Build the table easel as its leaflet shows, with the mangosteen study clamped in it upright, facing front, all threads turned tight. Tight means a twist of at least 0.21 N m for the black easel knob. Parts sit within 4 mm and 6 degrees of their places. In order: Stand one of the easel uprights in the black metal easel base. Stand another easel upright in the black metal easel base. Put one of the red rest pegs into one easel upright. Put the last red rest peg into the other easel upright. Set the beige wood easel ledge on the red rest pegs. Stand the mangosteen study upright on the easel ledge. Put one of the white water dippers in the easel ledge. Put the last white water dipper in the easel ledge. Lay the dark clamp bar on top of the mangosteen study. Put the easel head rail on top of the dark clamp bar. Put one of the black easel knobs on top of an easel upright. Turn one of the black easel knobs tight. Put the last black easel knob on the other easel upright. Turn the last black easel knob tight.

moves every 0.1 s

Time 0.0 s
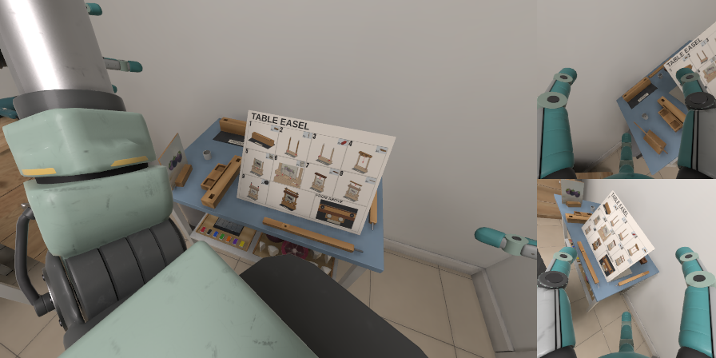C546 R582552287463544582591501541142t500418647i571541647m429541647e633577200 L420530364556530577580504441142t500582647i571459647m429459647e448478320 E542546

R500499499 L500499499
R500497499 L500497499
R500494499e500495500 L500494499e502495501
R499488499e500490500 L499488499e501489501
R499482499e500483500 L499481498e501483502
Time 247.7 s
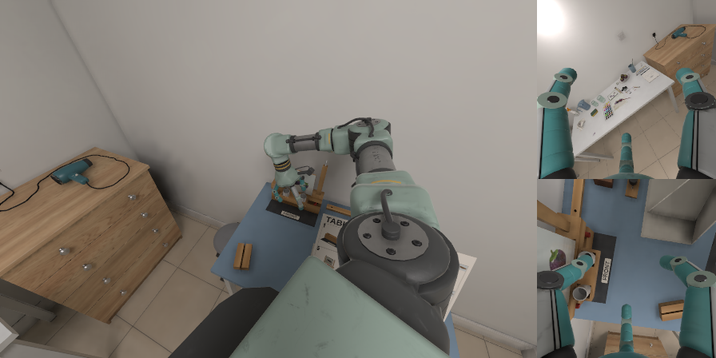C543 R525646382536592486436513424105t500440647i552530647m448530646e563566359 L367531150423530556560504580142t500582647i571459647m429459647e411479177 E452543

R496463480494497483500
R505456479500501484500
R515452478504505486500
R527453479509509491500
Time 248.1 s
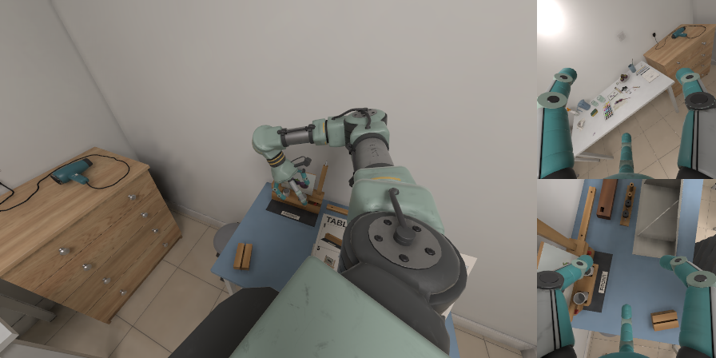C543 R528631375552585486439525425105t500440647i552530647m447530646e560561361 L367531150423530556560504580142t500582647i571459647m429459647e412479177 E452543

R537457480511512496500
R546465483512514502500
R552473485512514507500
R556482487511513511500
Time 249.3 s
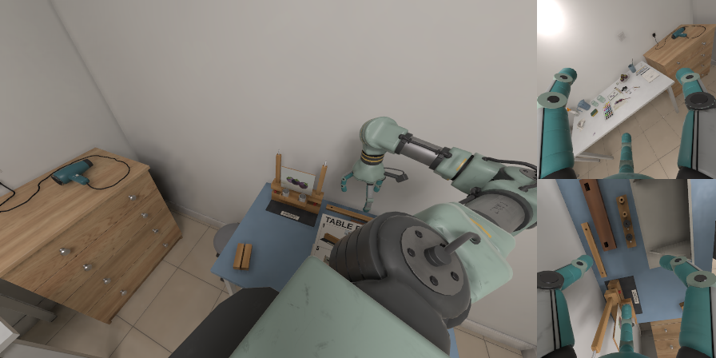C543 R583627368511599497408509463105t500440647i552530647m447530646e614568313 L367531151423530556560504580142t500582647i571459647m429459647e410479178 E452543

R557533499503507512500e507546457
R555537500503507510500e500544467
R552541501502507508500e494542477
R549545502502507506500e490540486
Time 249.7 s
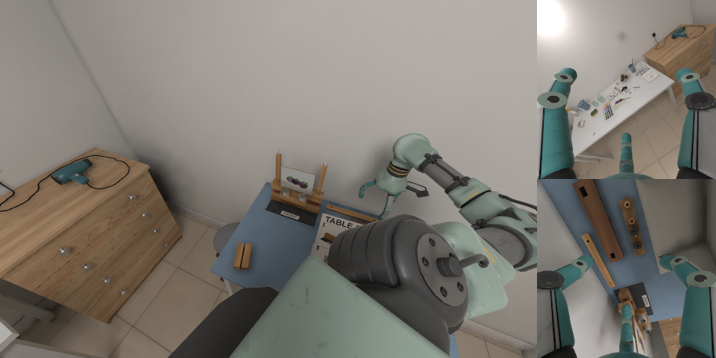C543 R601640368499600499404498471105t500440647i552530647m447530646e616583301 L367531151423530556560504580142t500582647i571459647m429459647e411479178 E452543

R545547504501507504500e487537494
R540550505501507502500e484535502
R535552507501507500500e481533508
R530555508500506498500e479530514
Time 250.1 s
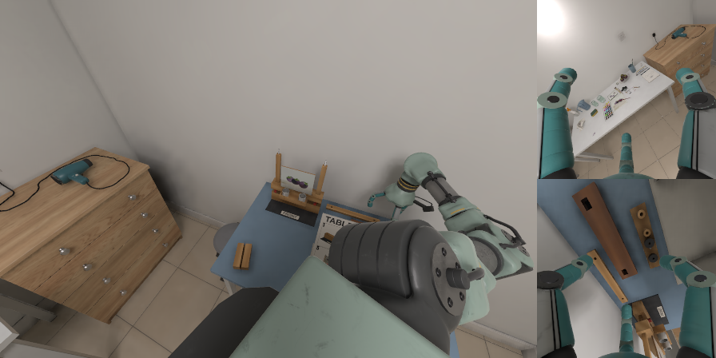C543 R614658370495600500402495479105t500440647i552530647m447530646e611595300 L367531151423530556560504580142t500582647i571459647m429459647e411479178 E452543

R526556510500506497500e477526520
R523555510500506496500e477522523
R520550510500505496500
R516538508500504496500
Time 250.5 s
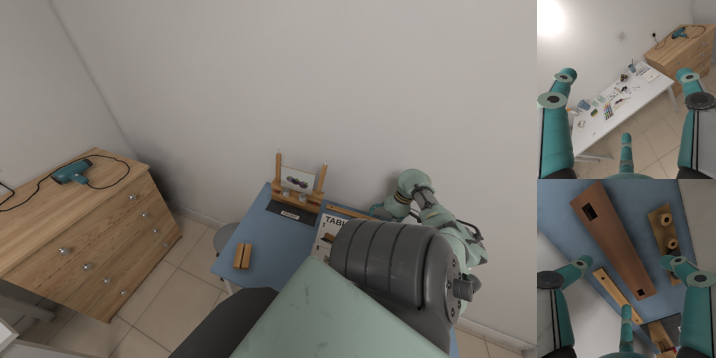C543 R622677373498600499401498485105t500440647i552530647m447530646e603603308 L367531151423530556560504580142t500582647i571459647m429459647e411479178 E452543

R511525506501503497500
R507512503
hold
hold
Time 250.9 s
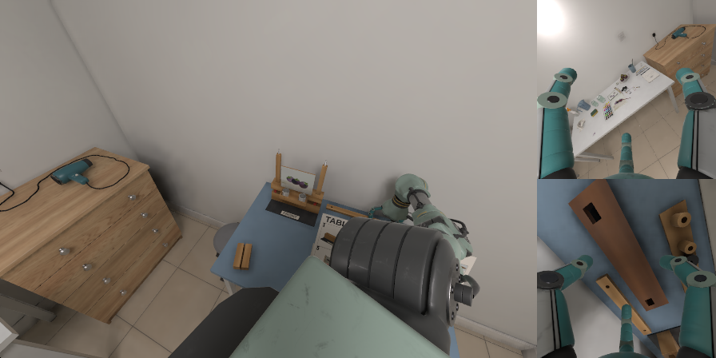C543 R624682375500600500401500487105t500440647i552530647m447530646e599604312 L367531151423530556560504580142t500582647i571459647m429459647e411479178 E452543

hold
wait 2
R500504500
R500510500
R500518500
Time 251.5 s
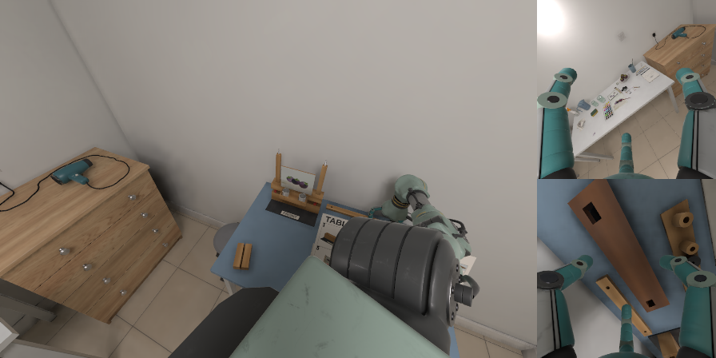C543 R624683375500600500401500487105t500440647i552530647m447530646e598605313 L367531151423530556560504580142t500582647i571459647m429459647e411479178 E452543

R500522500500499500500
R500522500
R500519500
R500514499
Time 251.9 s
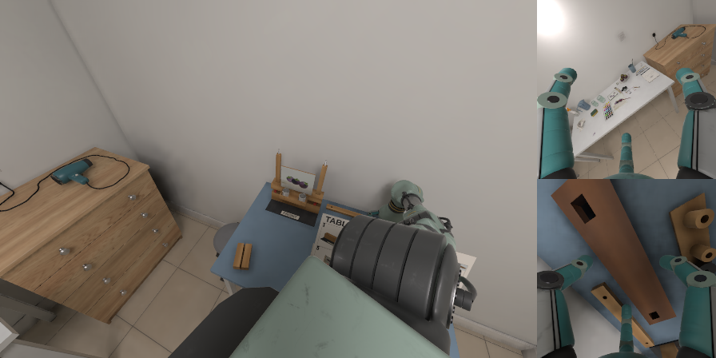C543 R624691375500600500401500486105t500440647i552530647m447530646e594606318 L367531151423530556560504580142t500582647i571459647m429459647e411479178 E452543

R500509499
R500504499
hold
hold
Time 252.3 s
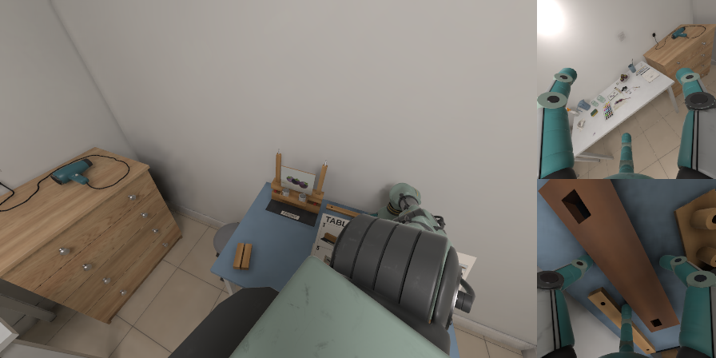C543 R624694375500600500401500486105t500440647i552530647m447530646e592606319 L367531151423530556560504580142t500582647i571459647m429459647e411479178 E452543

Rt500507500i497498500m504498500
Rt500508500m505497500
Rt500506500i497498500
Ri496498500m505497501
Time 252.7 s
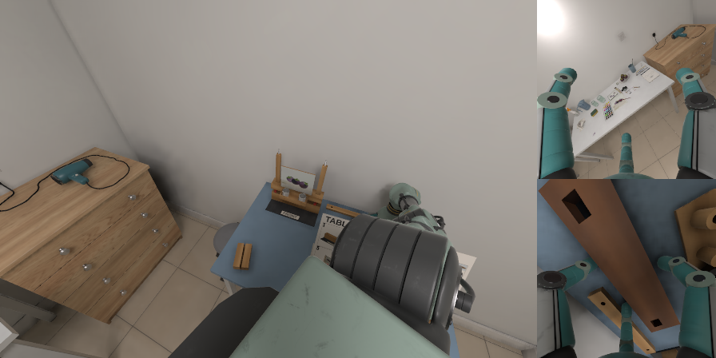C543 R624694375500600500401500486094t500447647i549528647m452528646e592606319 L367531151423530556560504580142t500582647i571459647m429459647e411479178 E452543

Ri496498500m505497501
Ri496498500m504497500
Rt500501500i496498500m504498500
Rt500502500i496498500m504498500
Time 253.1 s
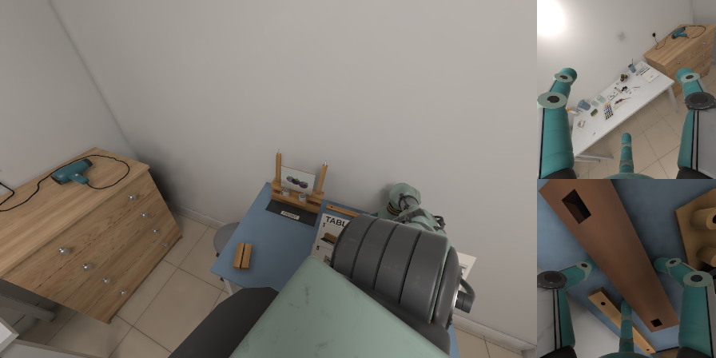C543 R624694375500600500401500486087t500447647i545526647m457525647e592607319 L367531151423530556560504580142t500582647i571459647m429459647e411479178 E452543

Rt500503500i496498500m504498500
Rt500504500i496498500m504497500
Rt500504500i496497500m504497500
Rt500505500i500500499m504497500
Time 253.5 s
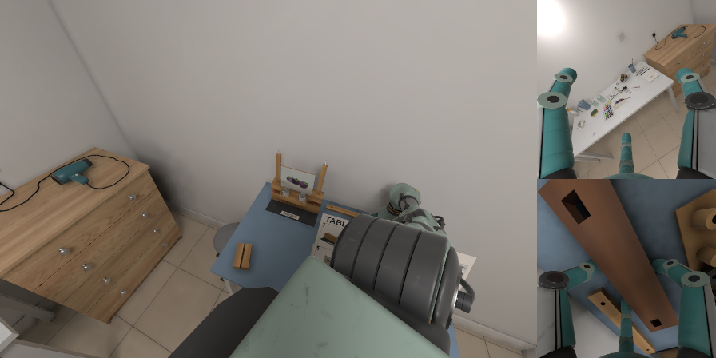C543 R624694375500600500401500486079t500451647i542524647m460522647e592607319 L367531151423530556560504580142t500582647i571459647m429459647e411479178 E452543

Rt500505500i501500500m505498500
Rt500505500m505498500
Rt500505500m505498500
Rt500505500m500501500
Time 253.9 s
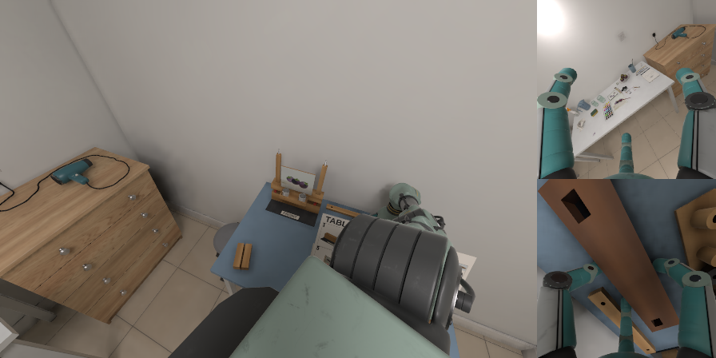C543 R624694375500600500401500486073t500457647i544525647m464520647e592606319 L367531151423530556560504580142t500582647i571459647m429459647e411479178 E452543

Rt500505500
Rt500506500
Rt500506500
Rt500506500i500500499
Rt500504498i494496499m507496498
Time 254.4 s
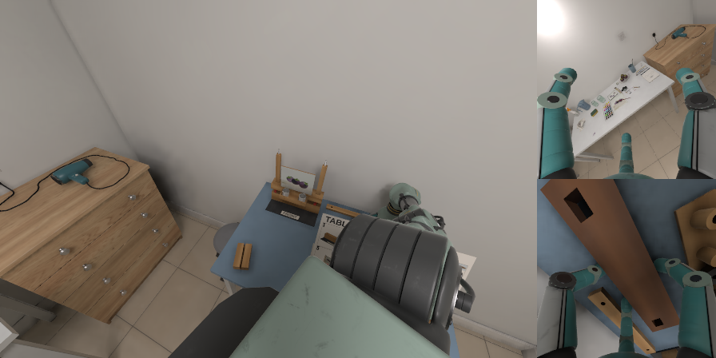C543 R624694375500600500401500486072t500462647i544526647m463521647e592606319 L367531151423530556560504580142t500582647i571459647m429459647e411479178 E452543

Rt500507497i486492498m513493497
Rt500511496i481489497m517490495
Ri481489497m513494497
Rt500512497i479487496m511497497
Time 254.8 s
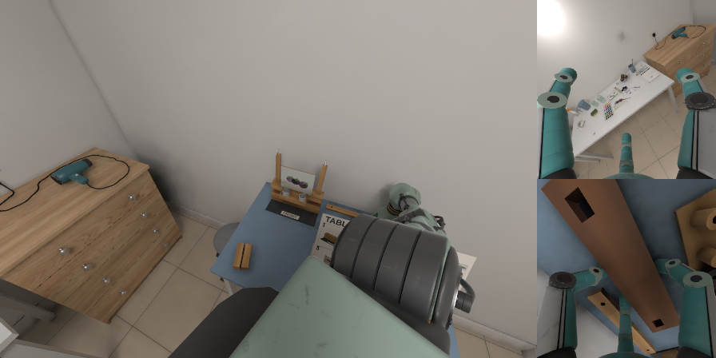C543 R624694375500600500401500486062t500466646i543526646m471513645e592607319 L367531151423530556560504580142t500582647i571459647m429459647e411479178 E452543

R500496499i482487497m509501499
R500494499t500510498m509502499
R501489499i483486497m510503498
R501484499
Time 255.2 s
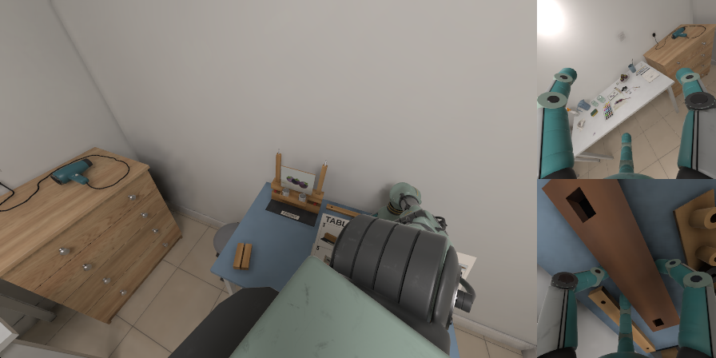C543 R624693375500600500401500486061t500467646i544527647m472514645e593606318 L367531151423530556560504580142t500582647i571459647m429459647e411479178 E452543

R501477499
R500473499i480488497m509496497
R499475499
R499480498
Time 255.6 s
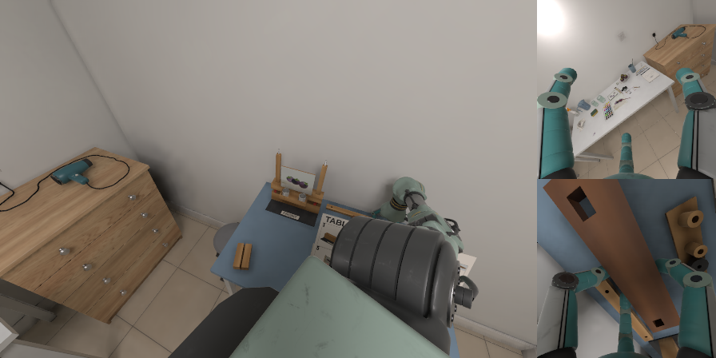C543 R624685375500600500401500486059t500468646i544526647m472512645e597605314 L367531151423530556560504580142t500582647i571459647m429459647e411479178 E452543

R500487498
Rm510500497
hold
hold
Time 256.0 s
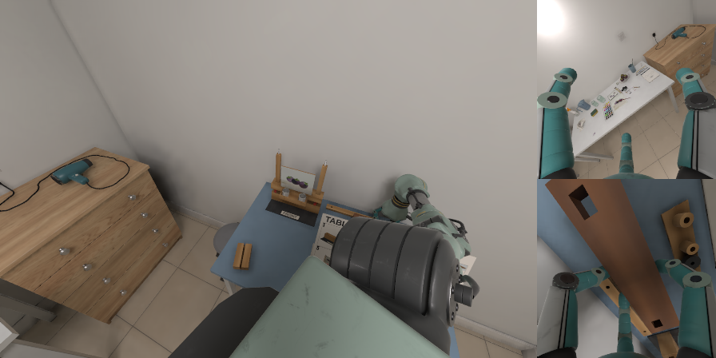C543 R624682375500600500401500486059t500468646i543527647m473511644e599604313 L367531151423530556560504580142t500582647i571459647m429459647e411479178 E452543

Ri482486497m510501498
hold
hold
R498492498
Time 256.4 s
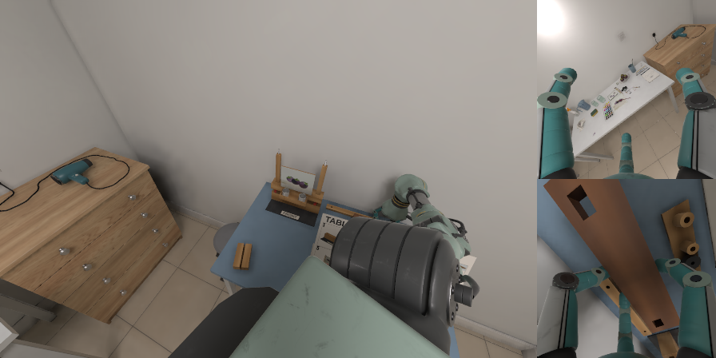C543 R624682375500600500401500486059t500468646i544526647m473512645e599604313 L367531151423530556560504580142t500582647i571459647m429459647e411479178 E452543

R495485496i481487496m510502497
R491471493
R488460489
R484449487
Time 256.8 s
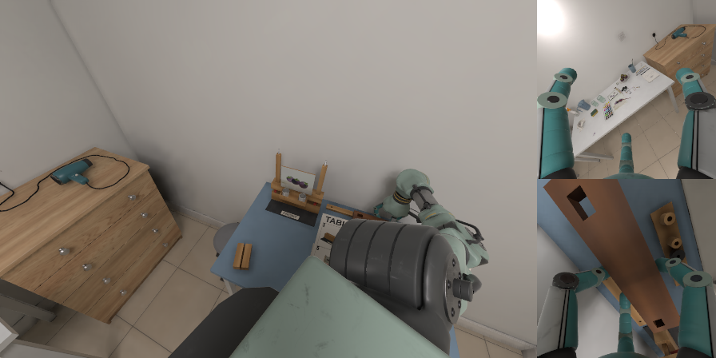C543 R621673373500600500401500486059t500469646i545526647m474512644e603603307 L367531151423530556560504580142t500582647i571459647m429459647e411479178 E452543

R480444485e522482475
R477440487e521477479
R475440488m509502498e520473484
R472441490e520467490
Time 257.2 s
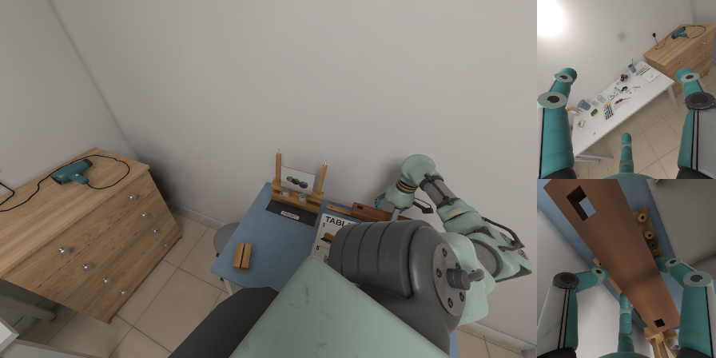C543 R613654369501600501401501486059t500469646i545526647m474513644e610596299 L367531151423530556560504580142t500582647i571459647m429459647e411479178 E452543

R470443492e518464495
R467444494e516461501
R465445496e514459505
R462447498499499500500e511459510
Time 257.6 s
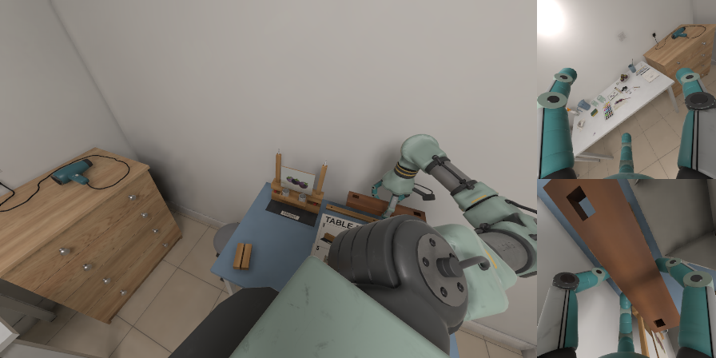C543 R602635367501600500401501486059t500469646i545526647m474513644e616584298 L367531151423530556560504580142t500582647i571459647m429459647e411479178 E452543

R460449500e507461516
R458452503
R457455506
R455458509
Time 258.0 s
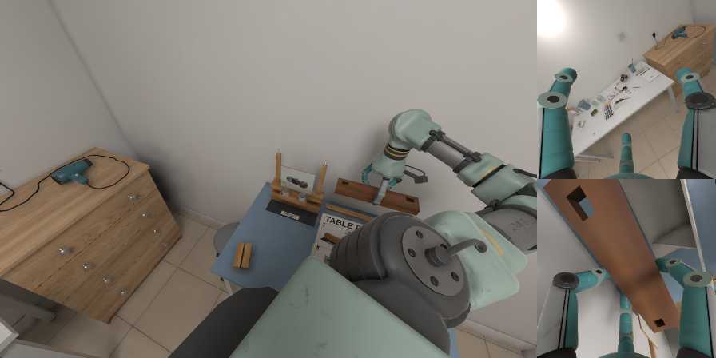C543 R588619369501600500401501486059t500469646i545526647m474513644e618570304 L367531151423530556560504580142t500582647i571459647m429459647e411479178 E452543

R454461512e491471533
R452464515
R451468518
R450472522
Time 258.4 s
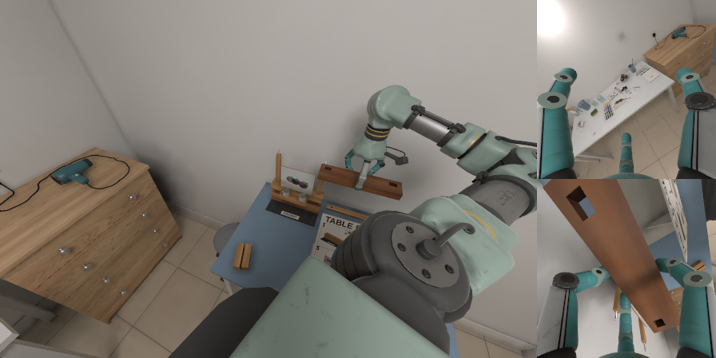C543 R572608374501600500401501486059t500469646i545526647m474513644e614560317 L367531151423530556560504580142t500582647i571459647m429459647e411479178 E452543

R449476525i480488496m509503498e473485545
R450480529500499500500e469488547
R451484533e464492547
R453489537
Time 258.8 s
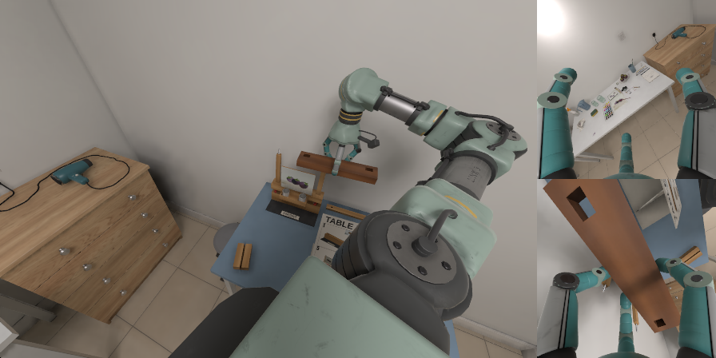C543 R555602384501600499401501485059t500469646i545526647m474514644e603555332 L367531151423530556560504580142t500582647i571459647m429459647e411479178 E452543

R454493540
R458498543m508497498
R463502545
R470507547
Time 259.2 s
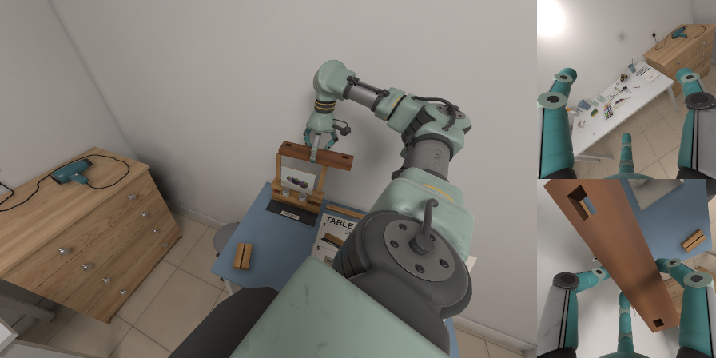C543 R541602399501600499401501485058t500469646i544526647m474512645e588553347 L367531151423530556560504580142t500582647i571459647m429459647e411479178 E452543

R476510548
R484514546502499500500
R490517541i481487497m509501497e461500519
R496519530
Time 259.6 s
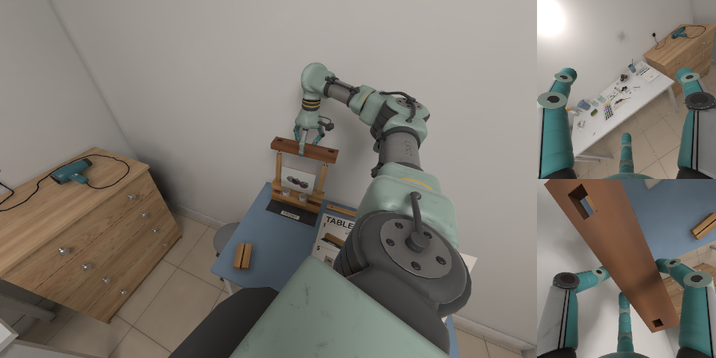C543 R535608415501600499401501484058t500469646i544526647m474511644e574553355 L367531150423530556560504580142t500582647i571459647m429459647e412479177 E452543

R499518519
R501515509
R501510502
Ri481486497m509502498
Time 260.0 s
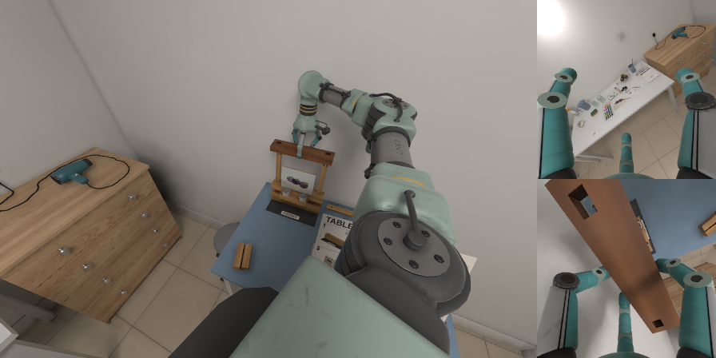C543 R534613419501600500401501484058t500469646i544526647m474511644e569554357 L367531150423530556560504580142t500582647i571459647m429459647e411479177 E452543

R501500498
hold
hold
R501499499
R501500499499501500500
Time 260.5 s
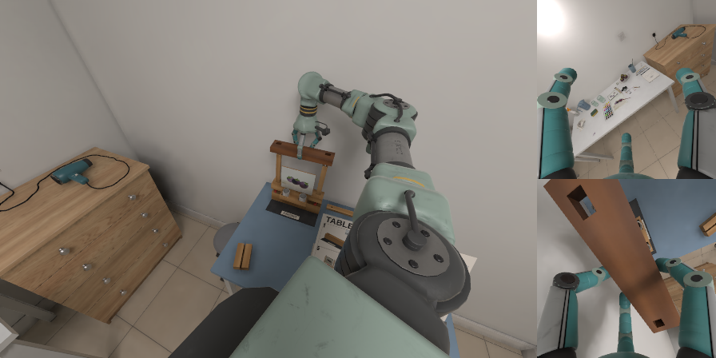C543 R534614419501600500401501484058t500469646i545526647m474512644e569554357 L367531150423530556560504580142t500582647i571459647m429459647e411479177 E452543

R501503499
R501507498m509503498
R501510498
R501511498
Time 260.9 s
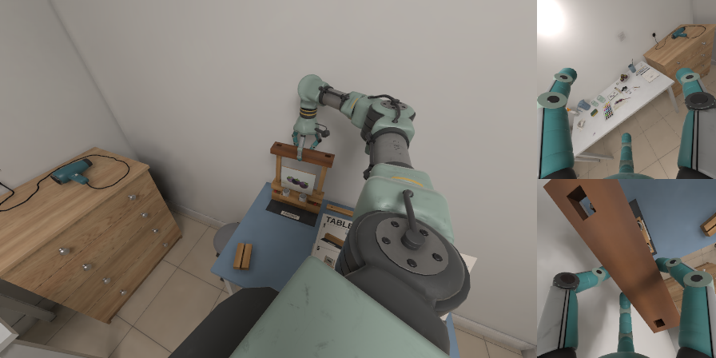C543 R535616419501600499401501485058t500469646i545526647m475512644e569555358 L367531150423530556560504580142t500582647i571459647m429459647e411479177 E452543

R500509499
R500507499
hold
R500500498
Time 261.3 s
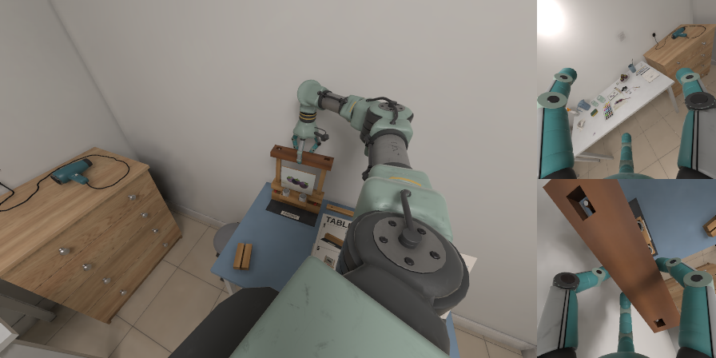C543 R535620419501600499401501485058t500469646i545526647m475512644e568556358 L367531150423530556560504580142t500582647i571459647m429459647e411479177 E452543

hold
hold
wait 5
R500498498500501500500
R500498498500503499500
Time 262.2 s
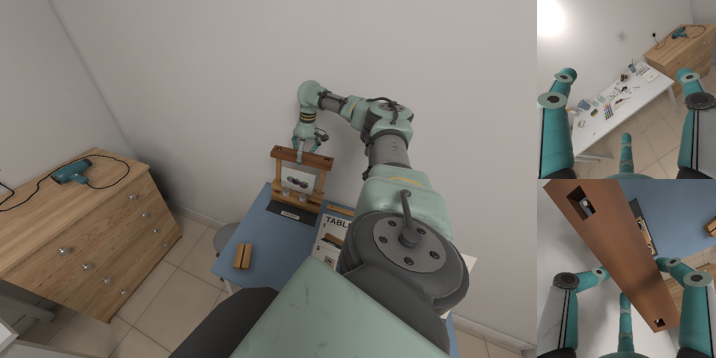C543 R535620419501600500401501485058t500469646i545526647m475512644e569556358 L367531150423530556560504580142t500582647i571459647m429459647e411479177 E452543

hold
hold
hold
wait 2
R500498498499500501500
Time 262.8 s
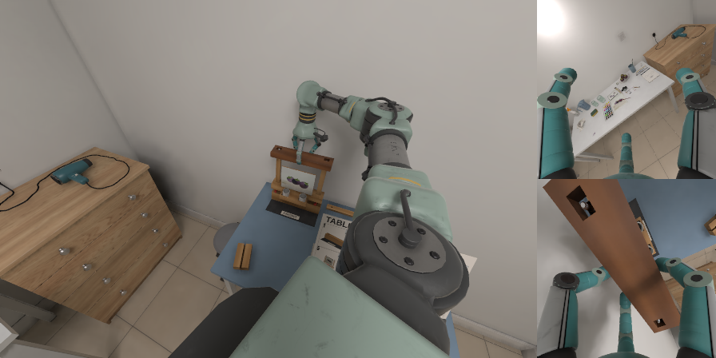C543 R535620419502600499401502487058t500469646i545526647m475512644e568556358 L367531150423530556560504580142t500582647i571459647m429459647e411479177 E452543

R500499499
R500500499499500501500t500507497m509503498
R500501499500500501500
R500502498
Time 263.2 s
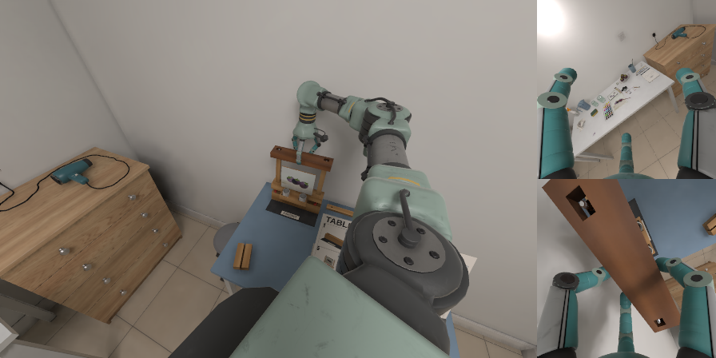C543 R535621419501600498401501487058t500470645i546526647m475513644e568556358 L367531150423530556560504580142t500582647i571459647m429459647e411479177 E452543

R500502498i479488497m507498498
R500502498
R500502498
R500503499
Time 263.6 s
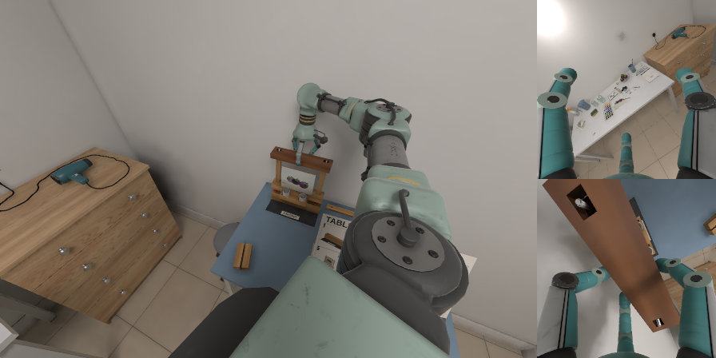C543 R535622419501600499401501487058t500469645i545526647m474512644e568557358 L367531150423530556560504580142t500582647i571459647m429459647e411479177 E452543

R500503499
R500502499
hold
R501499498
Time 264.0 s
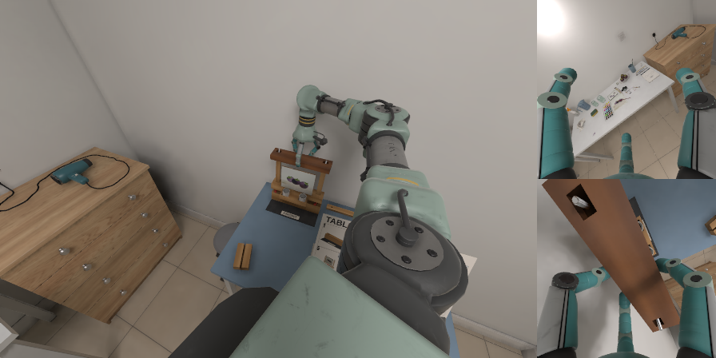C543 R535624419501600499401501487058t500469645i545526647m474511644e568557358 L367531150423530556560504580142t500582647i571459647m429459647e411479177 E452543

Rt500507498i481487496m508501498
hold
hold
hold
hold
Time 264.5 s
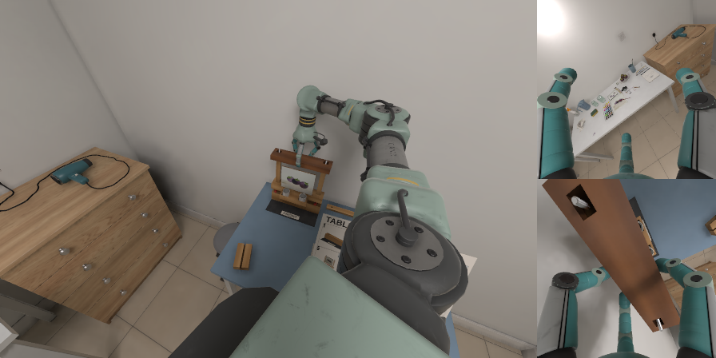C543 R535624419501600499401501487058t500469645i545526647m474511644e568557358 L367531150423530556560504580142t500582647i571459647m429459647e411479177 E452543

Ri482486497m509502498
R500499498
R500501498
R500503498
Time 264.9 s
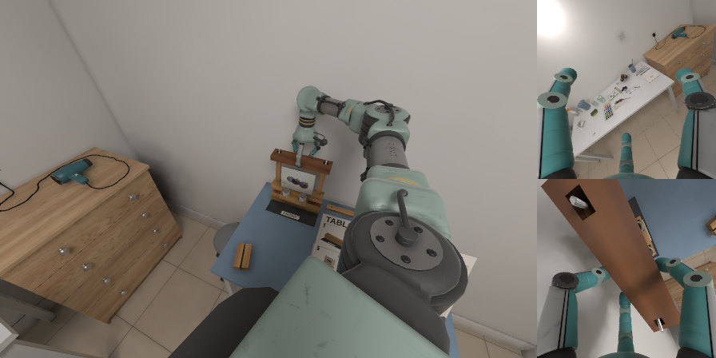C543 R535625419501600499401501487058t500469645i545526647m475512644e568558358 L367531150423530556560504580142t500582647i571459647m429459647e411479177 E452543

R500504498
R500505499
R500505499
R500505499
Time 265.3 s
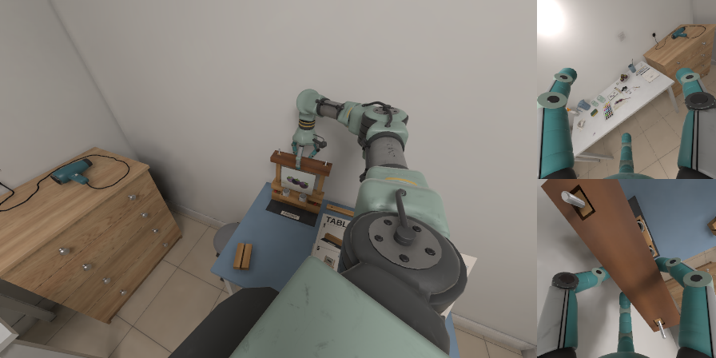C543 R535627419501600499401501487058t500469645i545526647m475512644e567558358 L367531150423530556560504580142t500582647i571459647m429459647e411479177 E452543

R500504498
R500504498
R500504498
R500505498
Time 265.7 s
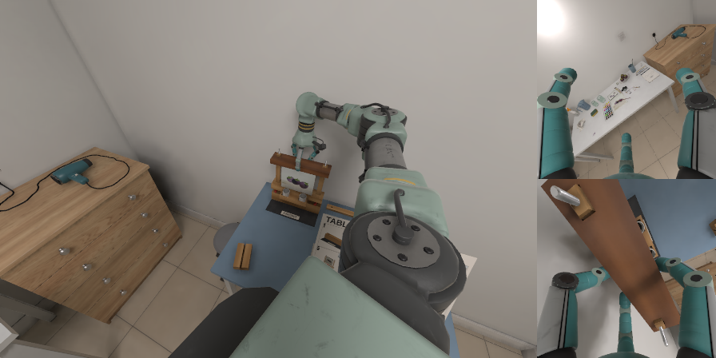C543 R535629419501600499401501487058t500469645i545526647m475512644e567559358 L367531150423530556560504580142t500582647i571459647m429459647e411479177 E452543

R501505498
R501505498501500501500
R500504499
R500504499
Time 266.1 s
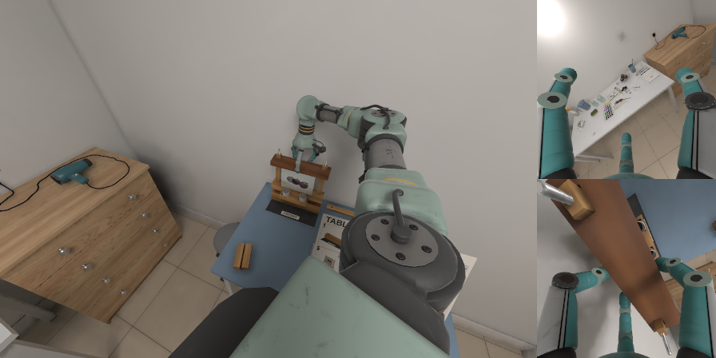C543 R535632419500600499401500487058t500469645i545526647m475512644e568560358 L367531150423530556560504580142t500582647i571459647m429459647e411479177 E452543

R500504499
R500504498
R500504498
R500503498
